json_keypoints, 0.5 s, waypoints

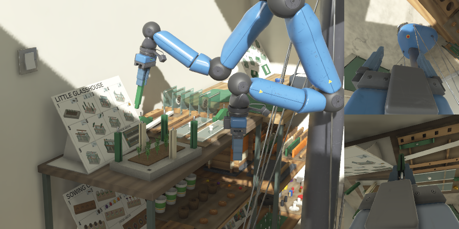R 594 -297 232, 20 -3 -98, -43 -90 -6, 19. L 212 251 134, 0 0 -100, 0 -100 0, 94. Base. Camera 302 1917 734, 7 -96 -28, -100 -7 1
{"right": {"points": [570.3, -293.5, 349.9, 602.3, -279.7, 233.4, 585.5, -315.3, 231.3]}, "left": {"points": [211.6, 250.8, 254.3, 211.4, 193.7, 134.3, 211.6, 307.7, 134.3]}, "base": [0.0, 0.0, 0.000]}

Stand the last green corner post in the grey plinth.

{"right": {"points": [450.9, -133.3, 376.3, 504.8, -114.2, 270.3, 496.7, -131.6, 264.9]}, "left": {"points": [211.5, 250.9, 254.3, 211.4, 193.9, 134.3, 211.6, 307.9, 134.2]}, "base": [-0.1, 0.0, 0.000]}
